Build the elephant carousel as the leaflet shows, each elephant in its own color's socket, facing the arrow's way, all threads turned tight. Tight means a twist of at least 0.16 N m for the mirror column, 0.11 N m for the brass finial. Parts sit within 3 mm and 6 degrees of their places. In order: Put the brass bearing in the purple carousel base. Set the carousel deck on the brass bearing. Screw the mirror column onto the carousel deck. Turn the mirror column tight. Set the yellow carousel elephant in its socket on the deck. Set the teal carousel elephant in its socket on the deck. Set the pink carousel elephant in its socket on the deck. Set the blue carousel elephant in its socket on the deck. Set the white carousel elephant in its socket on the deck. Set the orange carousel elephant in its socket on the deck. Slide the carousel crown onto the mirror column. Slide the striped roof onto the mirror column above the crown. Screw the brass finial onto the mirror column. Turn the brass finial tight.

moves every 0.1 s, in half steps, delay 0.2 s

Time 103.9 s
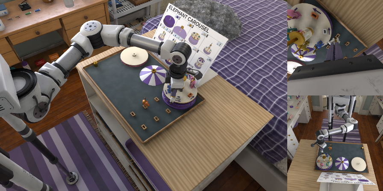C553 R532681388500600500494500400003e448627421

R506490505500538500500
R507492507500540500500
R507494507500540500500
R506494505500538500500
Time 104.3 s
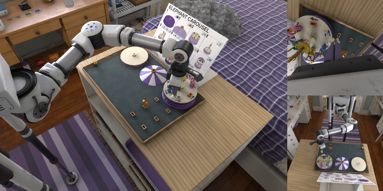C553 R533679389500600500466500406003e449627421

R506492505500538500500
R507492507500538500500
R507494507501538499500
R507494507501540499500
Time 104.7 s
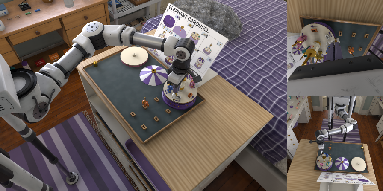C553 R535678390500600500440500420003e450627420

R507492507500540500500
R509492505500538500500
R509494505500538500500
R507494507500538500500
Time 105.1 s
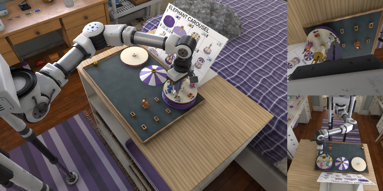C553 R536676391500600500420500441003e451627420

R506494508500538500500
R507494507500540500500
R507494507499540499500
R510496507500538500500
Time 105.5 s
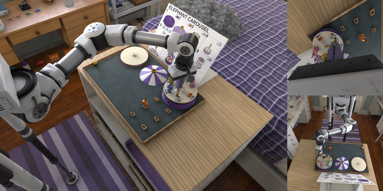C553 R538675393500600500406500466003e452627419

R510498509500538500500
R509506508500534500500
R507518507500522500500
R506520505500512500500
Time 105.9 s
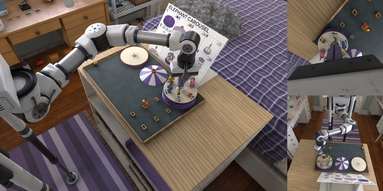C553 R540674394500600500400500494003e453628418

hold
hold
hold
R500508500500500500509
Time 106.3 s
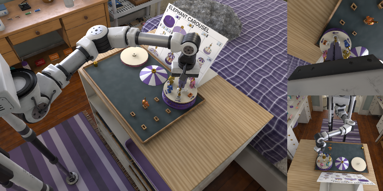C553 R541677395500600500400500506003e454629418

R500516500500498500500
R500516500
R500512500500498500509
R499508499500500500509
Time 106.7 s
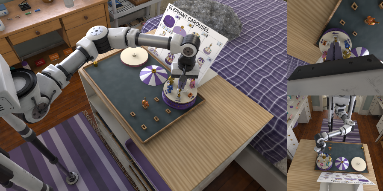C553 R541679395500600500400500505003e454630418

R499506499
R500504500500500500509
R500504500
R500504500
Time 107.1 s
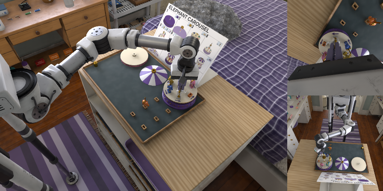C553 R541681395500600500400500505004e453631418

R500506500
R500506500
R500504500
R500504500
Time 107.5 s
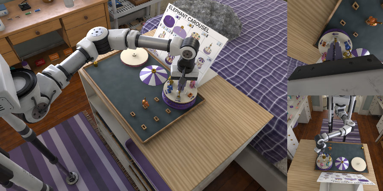C553 R541682395500600500400500505004e453632418

R500504500
hold
hold
R500502500500500500510
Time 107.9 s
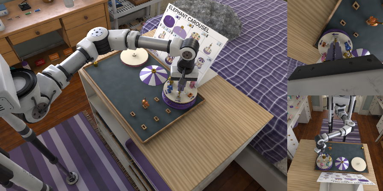C553 R541683395500600500400500505004e453632419

R500502500500500500508
hold
hold
hold
hold
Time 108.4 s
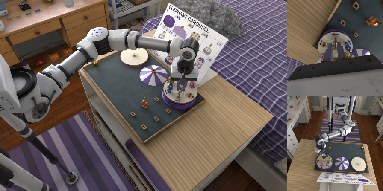C553 R541683395500600500400500505014e453632419

R500500500500500500496
hold
hold
hold
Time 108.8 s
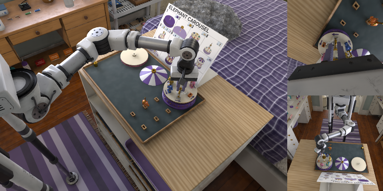C553 R541683395500600500400500505014e453632419

hold
R500484500
R497468500
R482454499499494499503
R464454497496486496500
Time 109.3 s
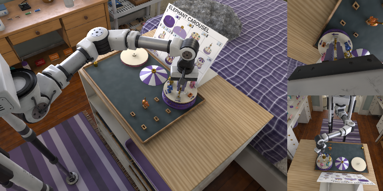C553 R541682395500600500400500505010e453632418

R455472496493478493500e449500532
R452494494490470491506
R450506492487466491500
R450508492485466492503
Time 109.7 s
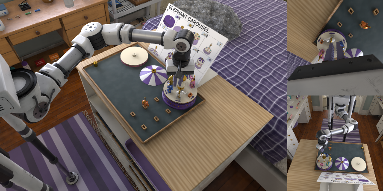C553 R535673395504600497400503495013e447629422

R450506495485466492500
R450506495485468492500
R450506495484468494500
R452506494484468494505
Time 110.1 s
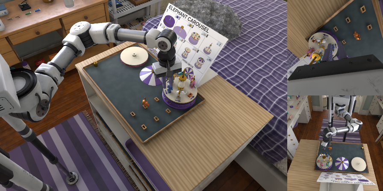C553 R524675394512599490405508470019e433633430

R452506494483468495500
R452508494483468495500
R452510494481468497500
R453516495483470498500
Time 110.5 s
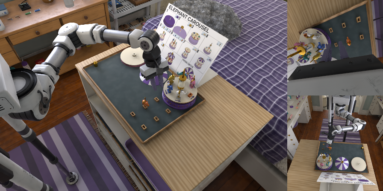C553 R513676392520596482415508447024e418637434

R460530496483472498500
R467544497486478498500
R479546497490488499500
R490536499497496500500
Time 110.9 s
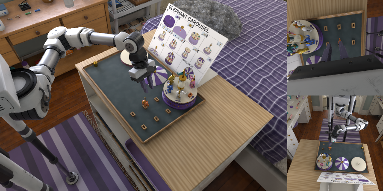C553 R504680391528593476430502429024e404644436

R499520499
R500508500
hold
hold
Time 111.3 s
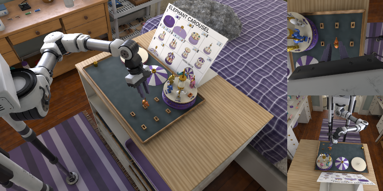C553 R501688391529592474434500425024e399649436

R500508500
R500516500
R500528500
R499534501
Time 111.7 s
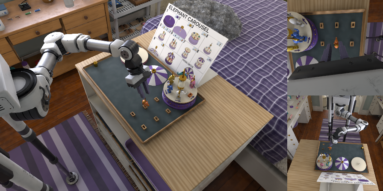C553 R501688391529592474434500425024e399650436

R499532501
R500522500
R500512500
R500504500
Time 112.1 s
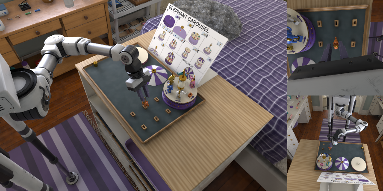C553 R501695391529592474434500425024e398653435

hold
hold
R500500500500500500476
hold
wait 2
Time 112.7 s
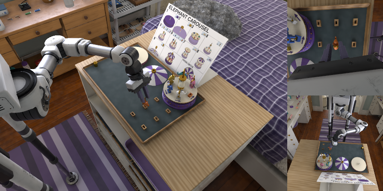C553 R501696391529592474434500425024e398654435

hold
hold
R500490500
R500476500
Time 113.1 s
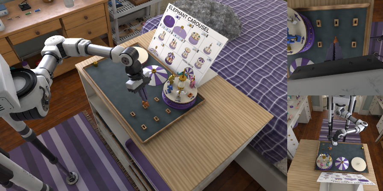C553 R501696391529592474434500425003e398654435

R500454500e503484503
R500430500
R504416501500492500500
R509416502500482500500
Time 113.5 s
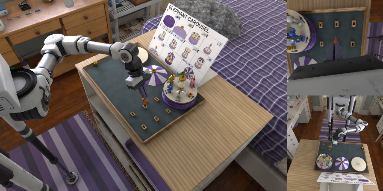C553 R501689391529592474434500425003e399652435

R514428502500472500500
R520440505500466500500
R526452504500464500500
R531458504500462500500
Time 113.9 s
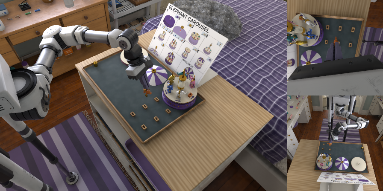C553 R503673392533592479446500416003e401641436

R537464507500462500500
R541470508500462500500
R544476508500464500500
R547480508501462499500
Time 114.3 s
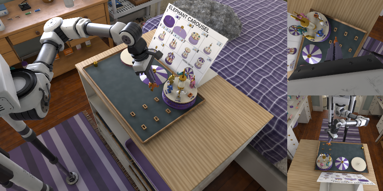C553 R510664393537592489471500404003e406631435

R549484509501462499500
R549488509500462500500
R549490509500462500500
R550492508501462499500
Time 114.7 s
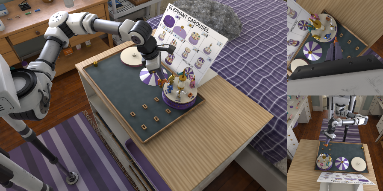C553 R520660395539592500499500400003e415623433

R550492508501464499500
R550492508500464500500
R549492509500462500500
R549492509501462499500
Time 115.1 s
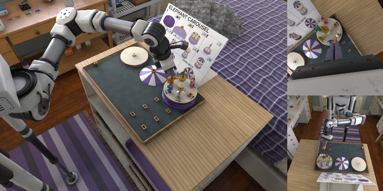C553 R531658396538592510526500404003e426617429

R547494508501462499500
R548498506500462500500
R548504506500462500500
R547510508501464499500
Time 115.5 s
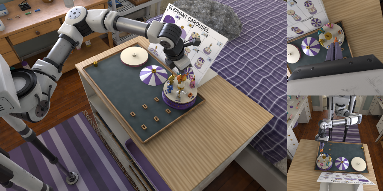C553 R541657398534592520553500415003e437613423

R544520508501464499500
R540532507501462501500
R534550504500468500500
R527570503501478499500
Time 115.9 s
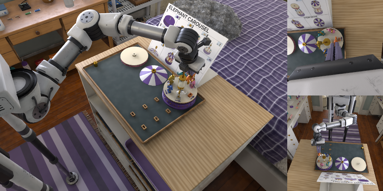C553 R551660400527592529574500433003e449612416

R516572504501486499500
R506556500
R501534499
hold
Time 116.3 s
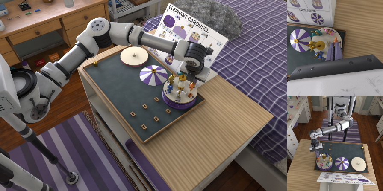C553 R556673400522592533583500445003e457618412

R500502500
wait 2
R500508500499500501509
R500516500499498501500
R500516500
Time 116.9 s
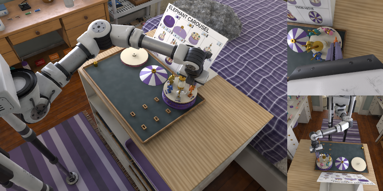C553 R556676400522592533583500445003e458620412

R500512500500500500509
R500508500500500500509
R500506500
R500504500500500500509
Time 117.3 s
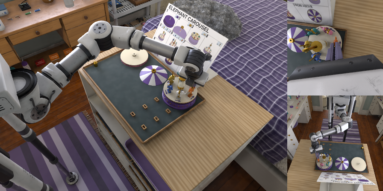C553 R556679400521592533584500445004e458622412

R500504500
R500504500
R500506500
R500506500
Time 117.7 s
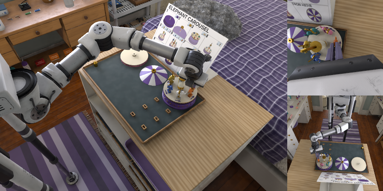C553 R556680400521592533584500445004e458622412

R500504500
R500504500
R500504500
hold
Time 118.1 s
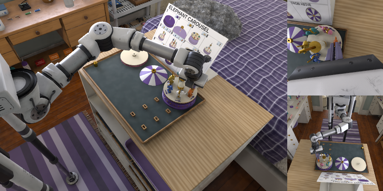C553 R556682400521592533584500445004e458623412

hold
R500502500500500500510
R500502500500500500508
hold
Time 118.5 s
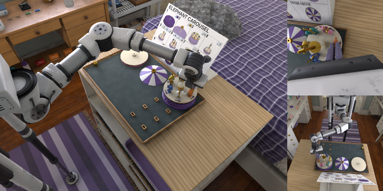C553 R556682400521592533584500445004e459623413

hold
hold
hold
hold
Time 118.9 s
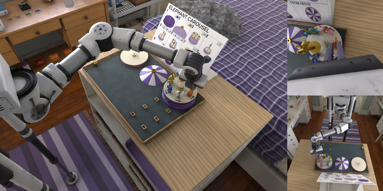C553 R556682400521592533584500445012e459623413

hold
hold
hold
hold
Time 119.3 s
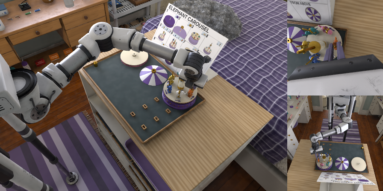C553 R556682400521592533584500445012e459623413

hold
hold
hold
R500496500
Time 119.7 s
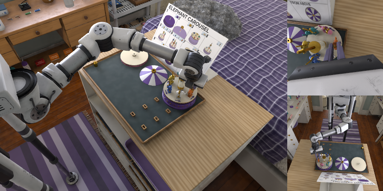C553 R556682400521592533584500445012e459623413

R500484500
R500466500
R496440502500496500500
R490424502500492500506
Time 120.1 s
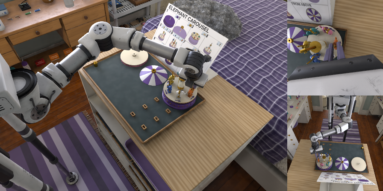C553 R556680400521592533584500445012e458622412

R475426507500482500500
R457440512500470500511e483470504
R441460517501462501500
R432478519501462501508
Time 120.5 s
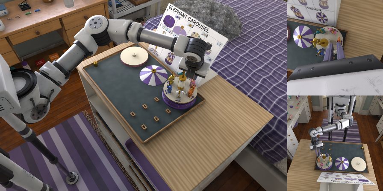C553 R552665401518592535589500454013e457615411

R427496520503462500500
R429514519503464500500
R443542515503468500500
R461560510504472501500
